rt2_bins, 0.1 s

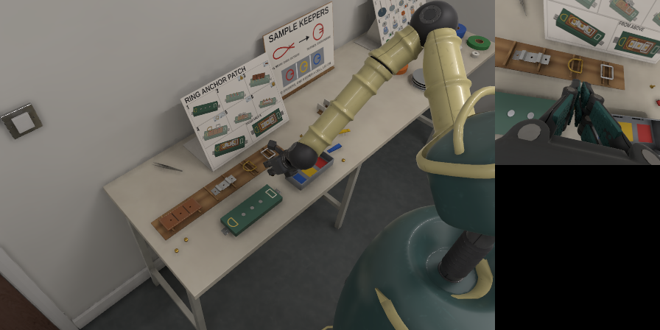R 661 -201 905, 60 -8 -80, -13 -99 0, 4. Camera 69 470 1943, 48 -45 -75, -69 -73 0

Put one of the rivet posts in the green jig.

0 125 145 128 128 128 125 255
